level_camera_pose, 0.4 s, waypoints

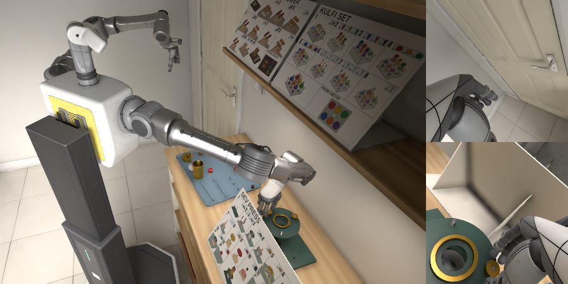R 240 964 827, 0 100 1, -79 0 -61, 29, tips 15 28 134, 25 73 136, 6 73 135, -11 45 67. L -206 595 1514, 0 100 0, -16 0 -99, 104, tips 9 10 133, 25 -112 135, 6 -113 135, -11 -113 131. Base. Camera 1083, 0 59 81, 100 -1 0
R560741457500600501421500439029t500500500i500500500m500500500r500500500 L449649629500600500484500401104t500500500i500500500m500500500r500500500 B500500500

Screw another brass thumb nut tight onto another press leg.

R560741457500600500498500400028i500499499r500498504
